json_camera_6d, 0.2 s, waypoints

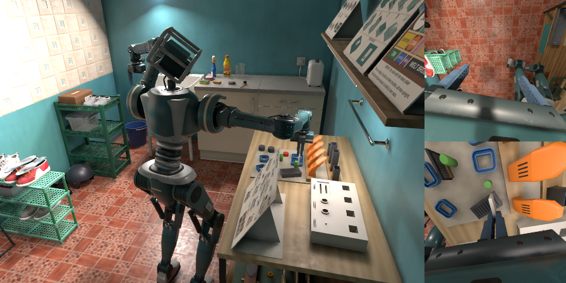R 457 60 1550, 2 90 44, 96 10 -25, 5. L -464 -364 1871, 2 90 43, 87 19 -45, 110. Base. Camera 870, -3 -90 -43
{"right": {"position": [0.457, 0.060, 1.550], "rotation": [0.264, -0.433, 0.862, 0.964, 0.100, -0.246], "gripper": 0.005}, "left": {"position": [-0.464, -0.364, 1.871], "rotation": [0.487, -0.384, 0.784, 0.873, 0.190, -0.449], "gripper": 0.110}, "base": [0.000, 0.000, 0.000]}

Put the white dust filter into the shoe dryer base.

{"right": {"position": [0.470, 0.078, 1.504], "rotation": [0.273, -0.432, 0.860, 0.962, 0.103, -0.253], "gripper": 0.000}, "left": {"position": [-0.464, -0.364, 1.871], "rotation": [0.487, -0.384, 0.784, 0.873, 0.190, -0.449], "gripper": 0.110}, "base": [0.000, 0.000, 0.000]}
